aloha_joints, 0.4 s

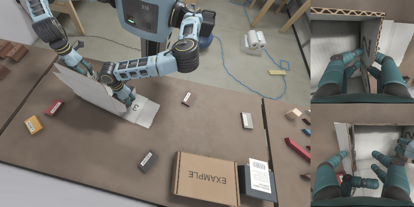R joints 103 43 -96 100 -74 80 146, 478 -118 932, 0 21 -98, -1 98 21, 56, tips 19 -43 133, 19 29 131, -19 30 131, -19 22 85. L joints 99 20 -112 91 -87 85 159, 472 108 821, 0 27 -96, 0 96 27, 0, tips 19 8 129, 19 -5 128, -19 -9 131, -19 6 129. Torso joints 608. Base. Camera 728 349 1489, -43 -15 -89, -43 90 6
[1.735, 0.353, -1.961, 1.593, -1.521, 1.492, 2.775, 0.00, 0.019, 0.008, 0.129, 0.019, -0.005, 0.128, -0.019, -0.009, 0.131, -0.019, 0.006, 0.129, 1.791, 0.749, -1.682, 1.749, -1.295, 1.403, 2.543, 0.50, 0.019, -0.043, 0.133, 0.019, 0.029, 0.131, -0.019, 0.030, 0.131, -0.019, 0.022, 0.085, 0.608, 0.000, 0.000, 0.000]

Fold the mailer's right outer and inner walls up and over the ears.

[1.727, 0.351, -1.968, 1.591, -1.525, 1.486, 2.778, 0.00, 0.020, -0.012, 0.117, 0.019, 0.006, 0.124, -0.019, -0.001, 0.128, -0.019, -0.008, 0.121, 1.790, 0.748, -1.682, 1.747, -1.295, 1.402, 2.542, 0.43, 0.019, -0.035, 0.132, 0.019, 0.030, 0.131, -0.019, 0.030, 0.131, -0.019, 0.022, 0.086, 0.607, 0.000, 0.000, 0.000]
